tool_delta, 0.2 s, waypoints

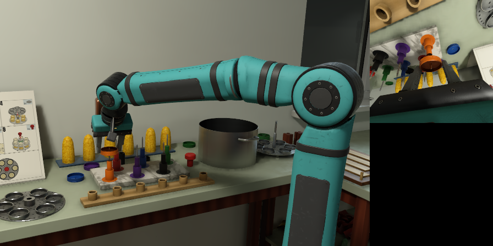R -221 381 1177, -19 86 47, -93 0 -37, 53. Camera 505, 1 24 97, 100 -3 0

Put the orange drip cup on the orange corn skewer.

R510500518500500500494
